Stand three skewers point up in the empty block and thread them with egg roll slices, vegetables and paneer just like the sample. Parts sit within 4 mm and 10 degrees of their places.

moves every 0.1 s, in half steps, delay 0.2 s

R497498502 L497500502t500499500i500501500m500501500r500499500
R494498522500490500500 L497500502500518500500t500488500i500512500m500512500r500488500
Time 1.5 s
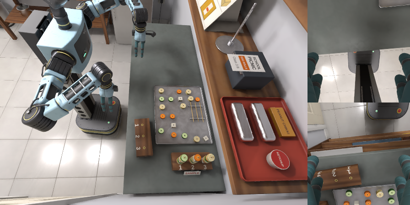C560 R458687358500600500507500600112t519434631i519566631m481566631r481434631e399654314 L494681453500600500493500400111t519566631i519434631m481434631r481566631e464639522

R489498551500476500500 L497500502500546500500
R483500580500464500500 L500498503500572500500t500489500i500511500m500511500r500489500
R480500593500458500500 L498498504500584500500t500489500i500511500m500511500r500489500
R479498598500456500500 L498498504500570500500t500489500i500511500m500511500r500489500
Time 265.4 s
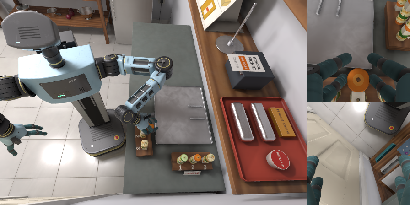C560 R374686299500600500571500570112t519434631i519566631m481566631r481434631e299639310 L514703328565576505509499400021t519520630i519482630m481476631r481523631e526650384

L444500499501506502500e475464457
hold
hold
hold
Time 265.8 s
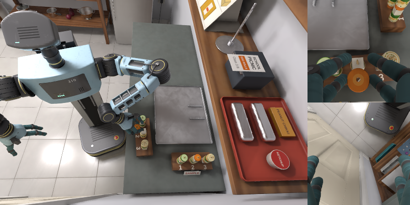C560 R374686299500600500571500570112t519434631i519566631m481566631r481434631e299639310 L497702326565576501502500400021t519520630i519482630m481476631r481523631e520640371

L500500503
hold
hold
hold
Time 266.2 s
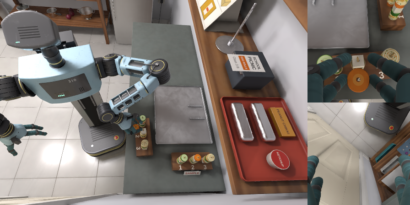C560 R374686299500600500571500570112t519434631i519566631m481566631r481434631e299639310 L497703326564577501501500400021t519520630i519482630m481476631r481523631e519640371

hold
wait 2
L534498505
L564498505
L570500507
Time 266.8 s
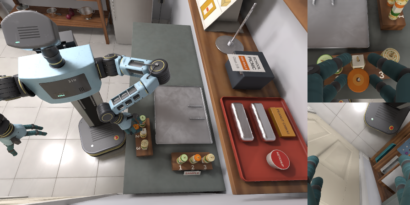C560 R374686299500600500571500570112t519434631i519566631m481566631r481434631e299639310 L496703326564577501501500400021t519520630i519482630m481476631r481523631e519640370

L553502507
L526506505
L510512503
L500524500
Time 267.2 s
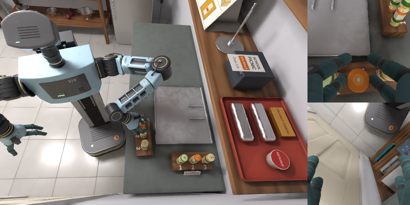C560 R374686300500600500571500570112t519434631i519566631m481566631r481434631e299639310 L506703327564577501501500400021t519520630i519482630m481476631r481523631e523642379

L497534500
L498542501
L500542500
L500536500
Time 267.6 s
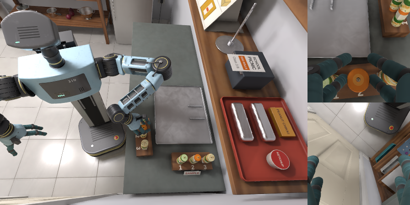C560 R374686299500600500571500570112t519434631i519566631m481566631r481434631e299639310 L507706327564577501501500400021t519520630i519482630m481476631r481523631e523644379

L500528500
hold
hold
hold
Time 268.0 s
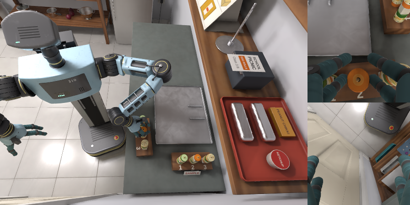C560 R374686299500600500571500570112t519434631i519566631m481566631r481434631e299639310 L507713326564577501501500400021t519520630i519482630m481476631r481523631e523646377

hold
hold
hold
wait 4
Lt500504501i500496501m500501500r500499500
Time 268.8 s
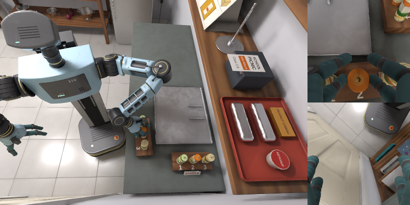C560 R374686299500600500571500570112t519434631i519566631m481566631r481434631e299639310 L507714326564577501501500400021t519520630i519482630m481476631r481523631e523647377

L500500503t500512501i500486501m500492500r500508500
Lt500519501i500479501m500485500r500516500
Lt500517500i500480500m500484499r500516500
Li500487500m500489500r500512500
L498500501
